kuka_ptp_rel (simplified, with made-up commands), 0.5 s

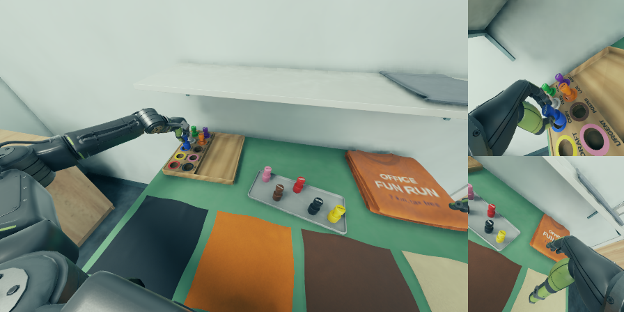R joints 30 126 -19 133 103 -47 34, 342 -358 224, 0 0 -100, 100 0 0, 96, tips 15 -12 123, 21 106 124, 4 106 125, -13 107 122, -28 104 102. L joints 82 71 -85 93 52 -46 47, 591 424 96, 25 3 -97, -96 -15 -25, 20, tips 15 -27 124, 23 -62 125, 6 -61 125, -10 -43 56, -22 -42 51. Torso joints 334. Base. Head 18 42. Camera 100 26 510, 71 23 -67, 31 -95 0

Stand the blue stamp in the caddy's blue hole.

L: PTP_REL {A1 -0.19, A2 0.53, A3 0.30, A4 -1.24, A5 0.72, A6 0.38, A7 -0.82}
L: GRIP(5.1)
